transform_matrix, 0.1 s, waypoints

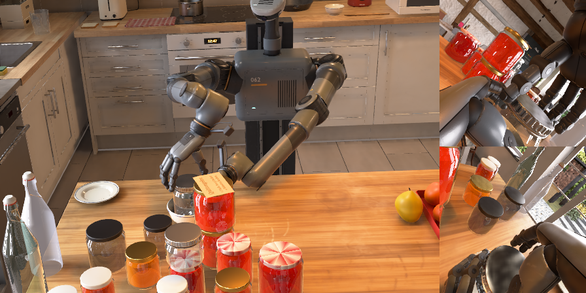R 743 -290 134, -1 1 -100, 49 -87 -1, 94, tips 17 -8 123, 29 101 125, 6 103 125, -18 102 121. L 742 -287 91, 38 -92 -13, -92 -37 -11, 80, tips 17 2 124, 28 -95 125, 6 -95 125, -17 -92 121. Camera 2185 -159 910, -91 -2 -42, 0 100 -4
right matrix: 0.873 0.488 -0.011 0.743 0.488 -0.873 0.006 -0.290 -0.007 -0.010 -1.000 0.134; gripper: 0.094; thumb: 0.017 -0.008 0.123; index: 0.029 0.101 0.125; middle: 0.006 0.103 0.125; ring: -0.018 0.102 0.121
left matrix: -0.049 -0.923 0.382 0.742 -0.158 -0.371 -0.915 -0.287 0.986 -0.105 -0.128 0.091; gripper: 0.080; thumb: 0.017 0.002 0.124; index: 0.028 -0.095 0.125; middle: 0.006 -0.095 0.125; ring: -0.017 -0.092 0.121

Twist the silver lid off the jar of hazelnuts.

right matrix: 0.958 0.288 -0.019 0.743 0.288 -0.958 -0.007 -0.289 -0.020 0.001 -1.000 0.133; gripper: 0.073; thumb: 0.017 0.005 0.124; index: 0.028 0.089 0.125; middle: 0.006 0.091 0.125; ring: -0.017 0.090 0.121
left matrix: -0.052 -0.925 0.377 0.742 -0.168 -0.364 -0.916 -0.285 0.984 -0.111 -0.136 0.091; gripper: 0.065; thumb: 0.017 -0.038 0.121; index: 0.026 -0.071 0.125; middle: 0.006 -0.083 0.124; ring: -0.017 -0.086 0.121
